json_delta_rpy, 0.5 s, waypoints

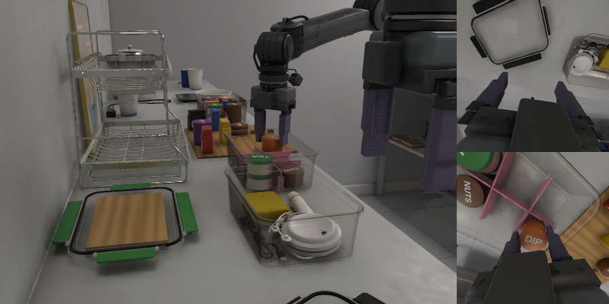R 371 -151 69, 0 0 -100, 70 -72 0, 51. L 419 409 197, 0 0 -100, 0 -100 0, 94. Base. Camera 674 758 324, -20 -93 -29, -98 21 0

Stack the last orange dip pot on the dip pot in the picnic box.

{"right": {"position": {"x": 0.2, "y": 0.2, "z": -4.0}, "rotation": {"roll": 0.0, "pitch": -0.1, "yaw": -0.4}, "grip": 0.71}, "base": {"forward": 0.2, "left": 0.3, "turn_left": 0.0}}
